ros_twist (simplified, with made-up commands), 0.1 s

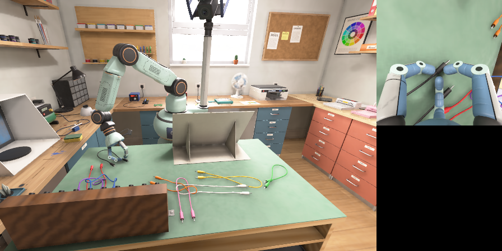R 332 -302 831, 36 43 -83, 93 -23 28, 19, tips 0 -18 133, 15 9 133, -15 9 133. Base. Camera 1141 -69 1339, -92 12 -38, 13 99 1

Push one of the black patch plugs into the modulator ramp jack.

twist: {linear: {x: -0.004, y: -0.002, z: -0.023}, angular: {x: 0.00, y: 0.00, z: 0.00}}
gripper: {position: 0.020}
thumb: {thumb_x: 0.000, thumb_y: 0.000, thumb_z: 0.000}
index: {index_x: 0.000, index_y: 0.000, index_z: 0.000}
middle: {middle_x: 0.000, middle_y: 0.000, middle_z: 0.000}
cmd_vel: {linear: {x: 0.000, y: 0.000}, angular: {z: 0.00}}
